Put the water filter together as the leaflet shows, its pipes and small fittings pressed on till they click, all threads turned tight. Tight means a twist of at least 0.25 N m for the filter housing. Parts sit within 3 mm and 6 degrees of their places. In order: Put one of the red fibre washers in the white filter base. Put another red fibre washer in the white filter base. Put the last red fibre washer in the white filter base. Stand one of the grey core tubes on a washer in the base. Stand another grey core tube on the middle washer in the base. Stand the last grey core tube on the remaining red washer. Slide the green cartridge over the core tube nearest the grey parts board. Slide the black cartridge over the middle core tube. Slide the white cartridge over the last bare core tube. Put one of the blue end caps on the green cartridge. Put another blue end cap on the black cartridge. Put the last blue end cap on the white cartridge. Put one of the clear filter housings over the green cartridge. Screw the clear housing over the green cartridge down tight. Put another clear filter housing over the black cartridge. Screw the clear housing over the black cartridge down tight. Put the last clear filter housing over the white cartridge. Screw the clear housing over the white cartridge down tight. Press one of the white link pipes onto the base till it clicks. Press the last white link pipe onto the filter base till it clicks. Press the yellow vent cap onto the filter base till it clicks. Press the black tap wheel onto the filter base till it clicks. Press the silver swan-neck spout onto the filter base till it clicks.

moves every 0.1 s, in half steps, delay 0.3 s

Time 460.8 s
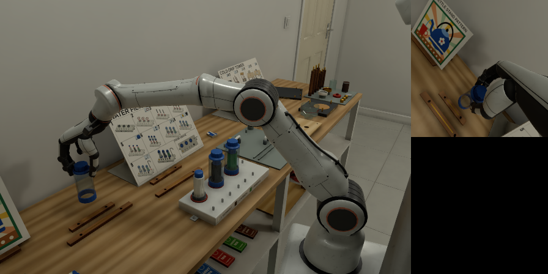C526 R402640483499600501404499527048t521532677i534602678m508601677r486560580l469559572e531570447

R623456509496470495500
R623456509496470495500
R625456507498470497500
R625454507499468496500
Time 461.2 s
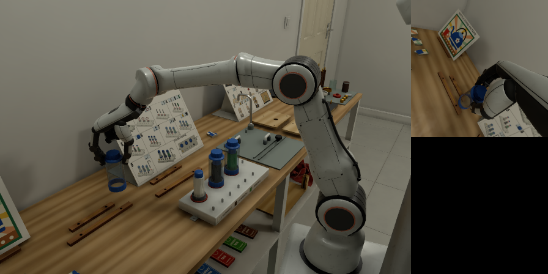C526 R428630485498600501400498508048t521532677i534602678m508601677r486560580l469559572e553555444

R625456507498470494500
R623456509498472494500
R620456508496474495500t501527493r500501499
R612460507496478495500
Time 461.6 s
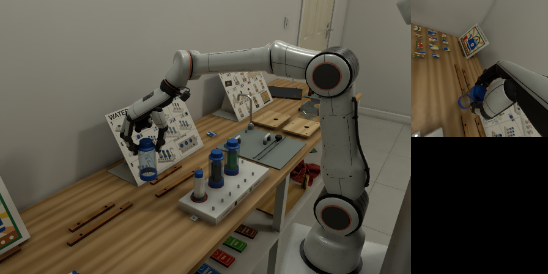C526 R455621486498600501401498485048t521532677i534602678m508601677r486560580l469559572e571549439

R602464507498482494500
R585478505498486494500
R569500505498490494500
R545518503498494494500
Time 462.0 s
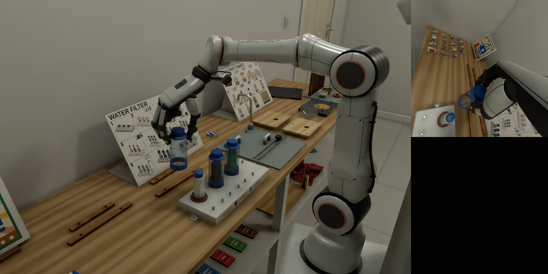C526 R480612488497600501405498467048t520532676i534602678m508601677r486561579l469559572e583547433

R521528501
R506524501
R501512502
hold
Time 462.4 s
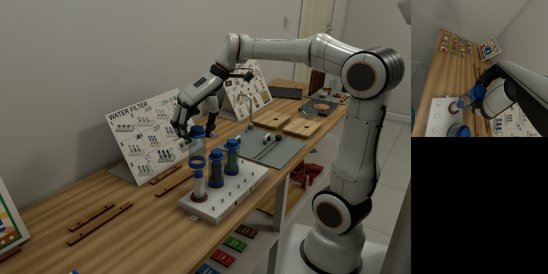C526 R493613489498600500408499462048t520532676i534602678m508601677r486561579l469559572e588547428

R502498499
hold
hold
hold
hold
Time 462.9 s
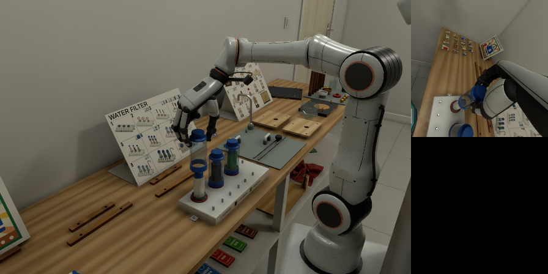C526 R493616489500600500408500462048t520532676i534602678m508601677r486561579l469559572e588547429

hold
R499500498
hold
R502500499
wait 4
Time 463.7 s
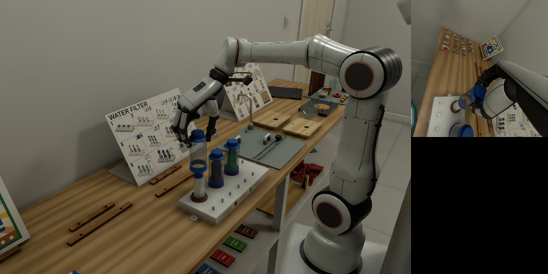C526 R493616489500600500408500462048t520532676i534602678m508601677r486561579l469559572e588547429

hold
R500514500
R501530502
R503546500
R503556500
R502560499
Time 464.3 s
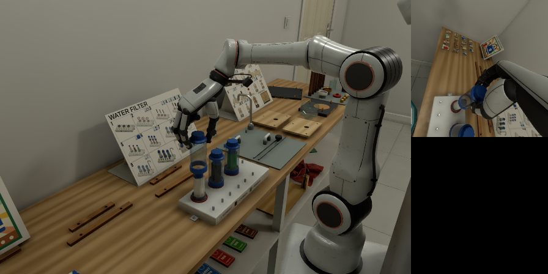C526 R493620489500600500408500461048t520532676i534602678m508601677r486561579l469559572e587547429

R502560499
R502550499
R503542500
R500530500
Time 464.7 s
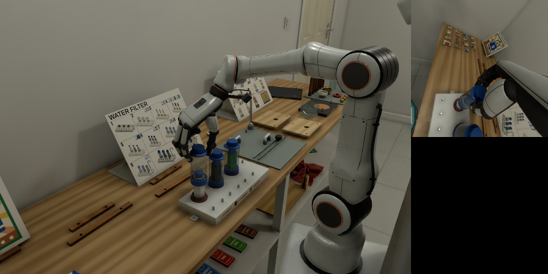C526 R493631489500600500408500461048t520532676i534602678m508601677r486561579l469559572e586547430

R502522499
R502510499
hold
hold
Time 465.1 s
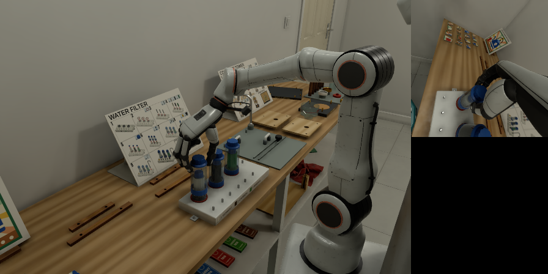C526 R493640489500600500408500461048t520532676i534602678m508601677r486561579l469559572e585547432

hold
R500502500
R501506502
R501508502
R502506499
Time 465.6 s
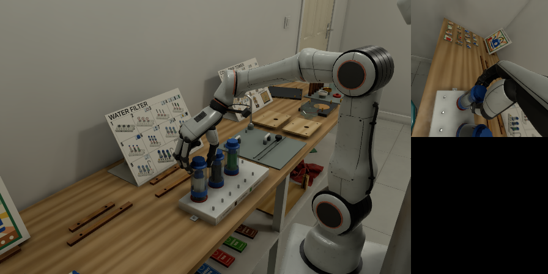C526 R493641489500600500408500462048t520532676i534602678m508601677r486561579l469559572e585547432

R502506499
R502506499
hold
Rt503526494i498485497m500487496
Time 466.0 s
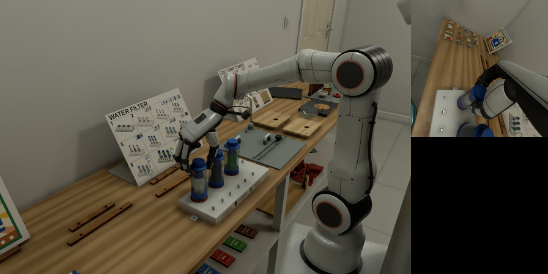C526 R493643489500600500408500462048t520532676i534602678m508601677r486561579l469559572e584547432

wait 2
R502500499500508500500
R502502499500522500500
R502502499500532500500
R502500499502536499500
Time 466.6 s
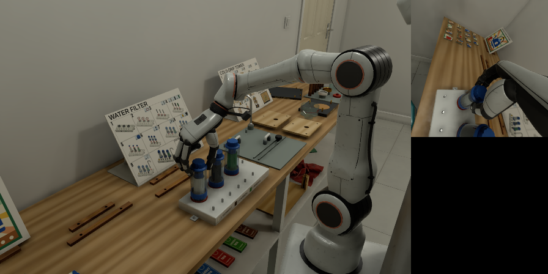C526 R493643489500600500408500462048t520532676i533602678m508601677r486561579l469559572e584547433

R502500499502538499500
R502500499500538500500
R502500499501538502500
R502500499503538500500
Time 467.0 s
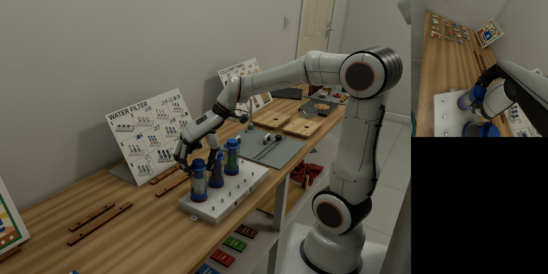C526 R493643489500600500402500482048t520532676i533602678m508601677r486561579l469559572e588547428

R500500497502538499500
R500500497500536500500
R500500497501536502500t505527494
R500502497503534500500
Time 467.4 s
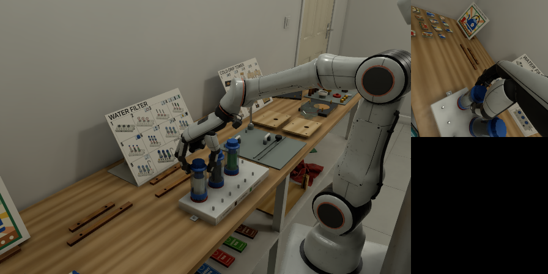C526 R493643489500600500401500510048t520532677i534602678m508600677r486561579l469559572e594547422

R500500497502532499500
R500500497500530500500
R500502497500530500500
R499502496502528499500
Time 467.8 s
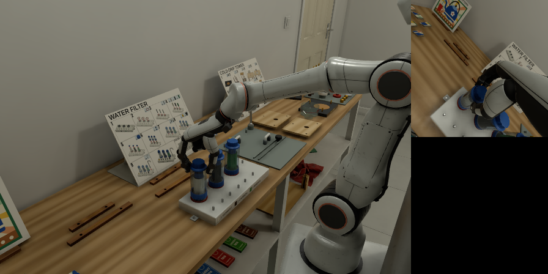C526 R493644489500600500407500536048t520532677i533601678m508600677r486561579l469559572e599548418

R499502496502522499500
hold
hold
R499502498500500500500
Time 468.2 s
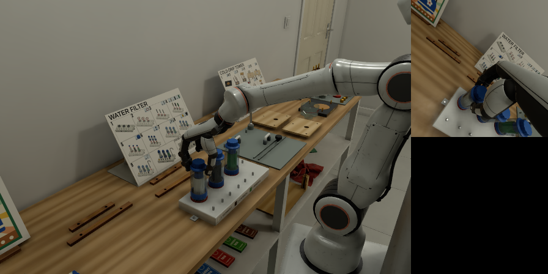C526 R493644489500600500417500556048t520532677i533601678m508600677r486561579l469559572e603548417

hold
hold
R500498500
hold
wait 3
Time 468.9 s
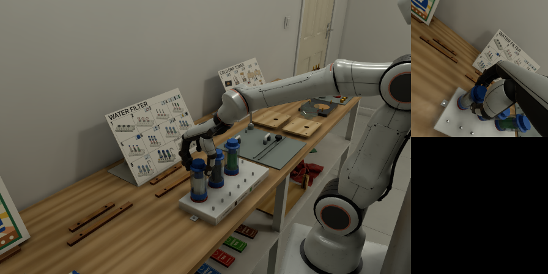C526 R493644489500600500420500560048t520532677i533601678m508600677r486561579l469559572e603549418

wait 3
R500500500t504519496i499489498m500491497
Rt501506499i500497499m500497499
Rt500499500i500501500m500501500
Rt500499500i500501500m500501500
Rt500499500i500502500m500502500r501500500l499500500
Rt500498500i500502500m500502500
Rt500494500i500506500m500507500r500499502l500499502
Rt501492500i500506500m500508500r499498506l501498505
Rt501495500m501505500r499498505l502496506
Rr499498509l501498507
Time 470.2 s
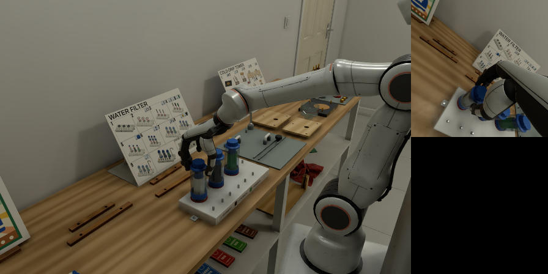C526 R493644489500600500420500560054t520528677i534605678m508603678r487561579l468559572e603549418

R494498499499500498500r500500506l501499504
R469496496491500489500r500500505l501500503
R442496494485500481500r500500503l501500502
R436504499483500478500r500500503l500500503
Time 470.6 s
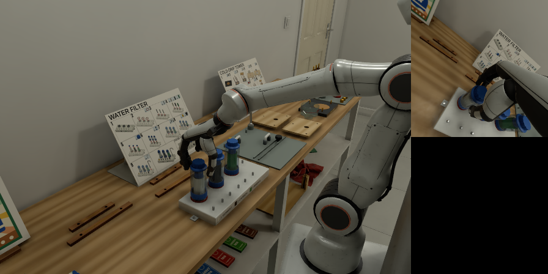C526 R493644489500600500420500560067t521522677i534610678m509610678r486558588l469556579e603549418

R443510511484500479500t501504500r500499502
R451510528484500479500t500507499r500499502l500500502
R463510541484500482500t498508499
R481508550490498490500t496508499
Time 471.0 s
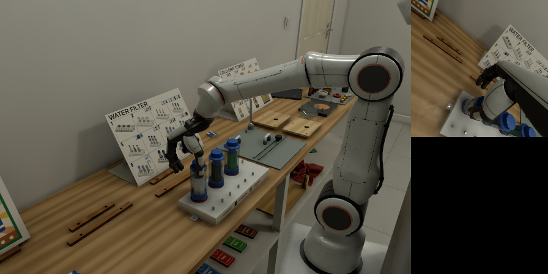C526 R483644488514598490422518560071t522517677i534610678m509610678r486558592l469555583e590547427

R499502554t494505499
R519500551501498502500t491503500
R536502543t490498500
R548502529t493494501
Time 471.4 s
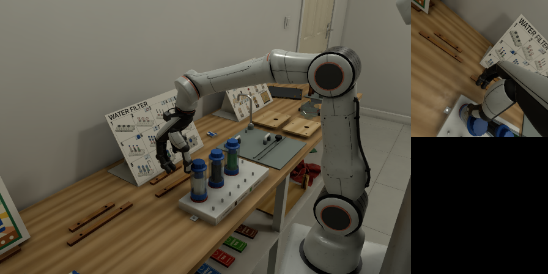C526 R476645497526595481425532558061t528528676i534610678m509610678r486557594l469555584e571549440

R555502513t494491501
R555502493t497489501
R548500478t501490501
R536498462t503492501
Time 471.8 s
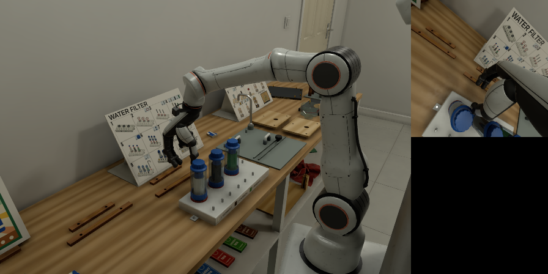C526 R483646504525595481424532557058t518531676i534610678m509610678r486557594l469555584e572549440

R523498452t505494501
R505498448t506496500
R488498451t506499500
R471500459t505501500
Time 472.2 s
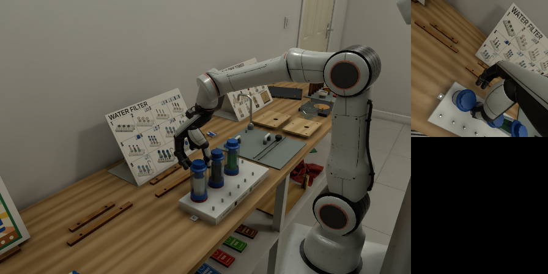C526 R492646499524595481424531557068t515521677i534610678m509610678r486557594l469555584e580547435

R460500471t504503500
R452500487t503505500
R451500505t502506500
R457500523t501507500
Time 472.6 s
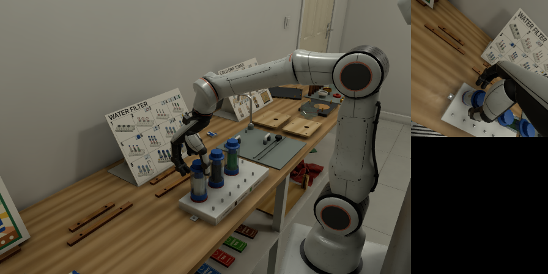C526 R488646489525595482424531557073t521516677i534610678m509610678r486557594l469555584e583547431

R467500539t499508499
R484500548t497508499
R500500553t494506499
R519500551t492503500
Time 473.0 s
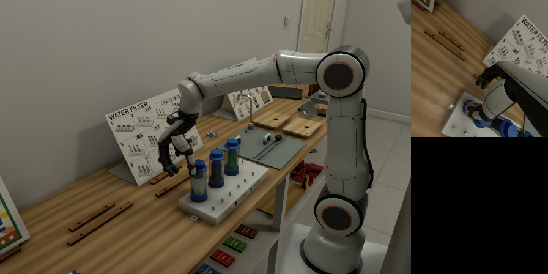C526 R478646491525595481424532557069t526520677i534610678m509610678r486557594l469555584e576548436

R534502544t490498500
R548500529t492495500
R555500513t494492500
R557500492t497489501
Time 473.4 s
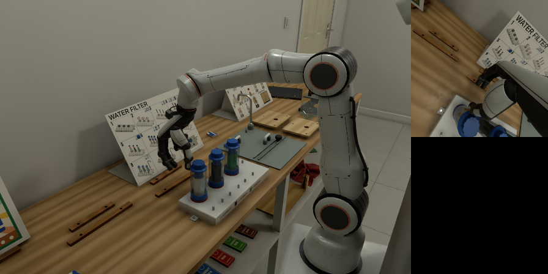C526 R478646501525595481425532558058t524531676i534610678m509610678r486557594l469555584e571549440

R550500476t500489501
R538500461t502490501
R525500453t505492501
R505498448t506495501
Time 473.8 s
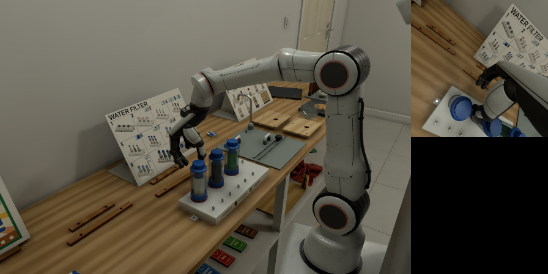C526 R488646503524595481424531557062t515527676i534610678m509610678r486557594l469555584e576548438

R489498450t507499501
R473500458t506502501
R460500471t504504500
R453500488t502505500
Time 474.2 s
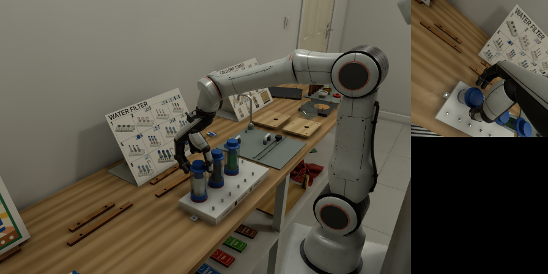C526 R491647493524595482424530557072t518516677i534610678m509610678r486557594l469555584e583547432

R454500505t501506500
R457500523t500506500
R467500539t498507499
R482500549t497507499
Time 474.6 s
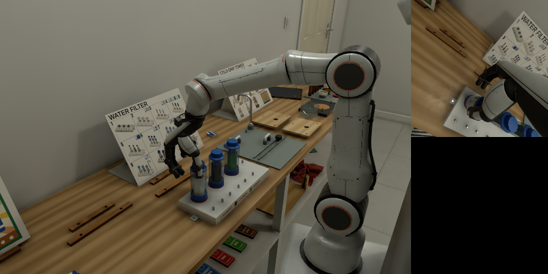C526 R483647488525595481424531557071t524517677i534610678m509610678r486557594l469555584e580547433

R500500553t494505499
R521500550t491503499
R531502544t490499500
R526502523t492495500
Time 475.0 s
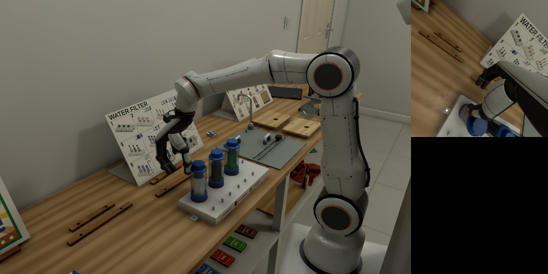C526 R476647495525595481425532558063t528526677i534610678m509610678r486557594l469555584e572549439

Rt495493501
Rt497492501
Rt499490501
Rt501489501
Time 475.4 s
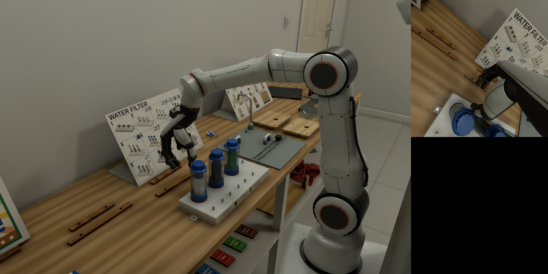C526 R479647503525595481424531557059t519530676i534610678m509610678r486557594l469555584e571549441

Rt502489501
R514498499t502488501
R535500503t503487501
R551500501t503485501
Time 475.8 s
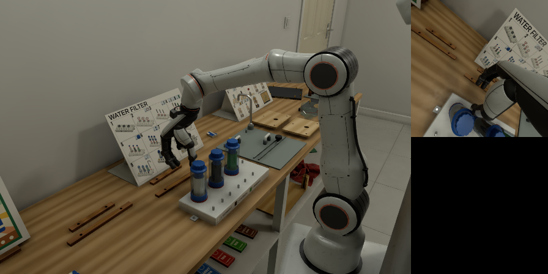C526 R479647503525595481424531557060t518529676i534610678m509610678r486557594l469555584e571549441

R555500486t505484501
R546498472
R534498459t507491500
R519496450t507496500
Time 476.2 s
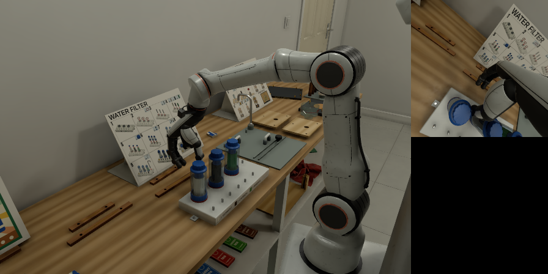C526 R487647503525595481424531557068t517521677i534610678m509610678r486557594l469555584e577548438

R502498448t506501500
R486500453t502505500
R471500462t498509500
R460500475t497508500
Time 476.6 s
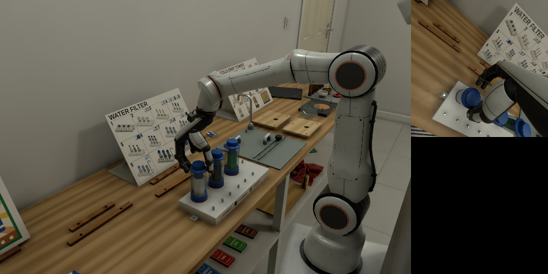C526 R492647495524595482424530557076t523512677i534610678m509610678r486557594l469555584e582547433

R453500491
R453500508t499507499
R458500527t498508499
R469500542t497509499
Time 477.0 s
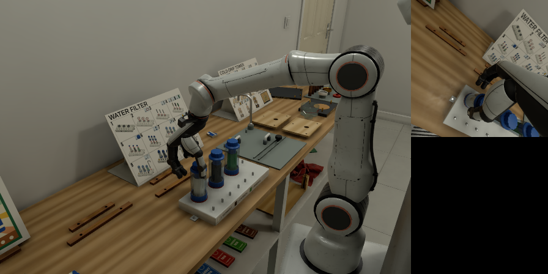C526 R484647488525595482424531558072t523517677i534610678m509610678r486557594l469555584e580547433

R486500551
R504500555t493506500
R523498553t489503500
R539500543t489498500
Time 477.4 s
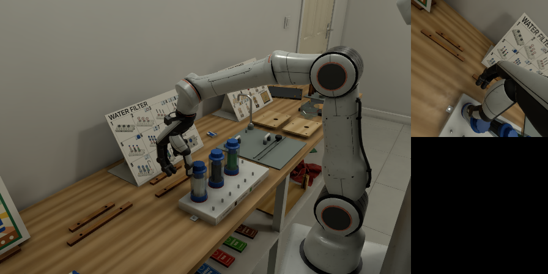C526 R476647493525595481425532558065t527524676i534610678m509610678r486557594l469555584e573548437

R549500528t492494500
R555500508t494491500
R554498491t498489501
R549498475t501489501
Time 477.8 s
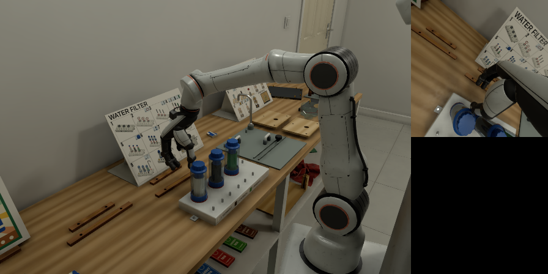C526 R480648503525595481425532558056t519533676i534610678m509610678r486557594l469555584e571549441

R535500460t504492501
R520500451t505494500
R502498448t507497500
R494496456502500503500t507499500
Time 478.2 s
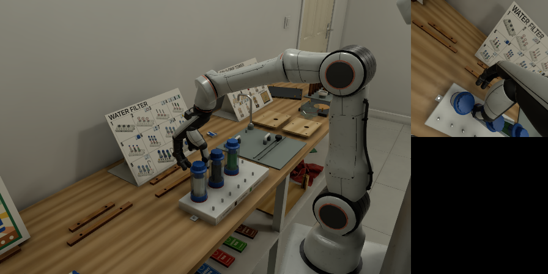C526 R491648499524595481424531557067t514521676i534610678m509610678r486557594l469555584e580547434

R499492473510500513500t505502500
R511488484517500522500t503503500
R516486488520500525500t500504500
R515490491517500525500
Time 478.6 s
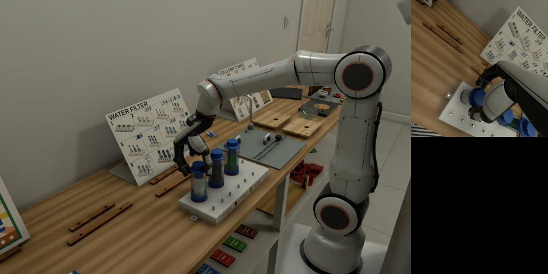C526 R491648491522596483423528558071t521518676i534610678m509610678r486557594l469555584e585547431

R512492493513500520500t499503500
R509494495510500513500
R503498498505500506500
hold
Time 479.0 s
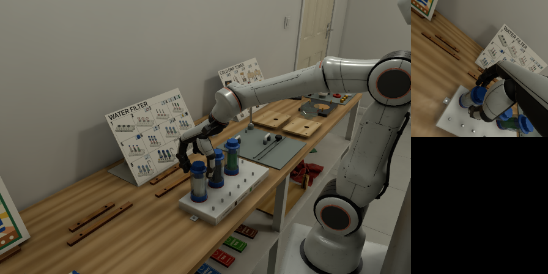C526 R493646489504600497420505560067t522522676i534610678m509610678r486557594l469555584e598547421

R500500500
hold
Rt499504500i500496500m500496500
Ri500495500
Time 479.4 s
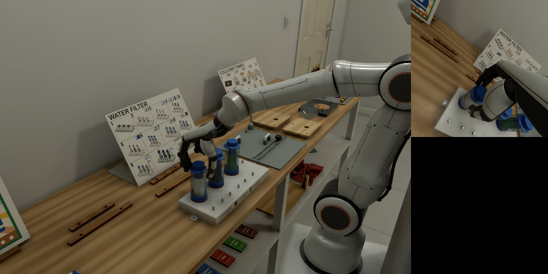C526 R493645489500600500420500560066t522523676i534610678m509610678r486557594l469555584e603549418

Rt500504500i500495500m500496500
Rt500504500i500495500m500496500
Ri500495500m500496500
Rt500503500i500495500m500496500
Rt500504500i499500500m500501500
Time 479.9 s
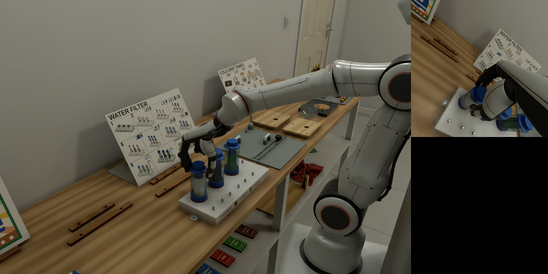C526 R493645489500600500420500560058t521526676i534605678m509606678r486557594l469555584e603548418

Rt500499500i500501500
Rt500507499i499495499m500496499r500500499l501500499
Rt501517497i499489498m499490498r500500496l501501497
Rt502527494i499484497m499486496l501501496
Rr500500496l501501496
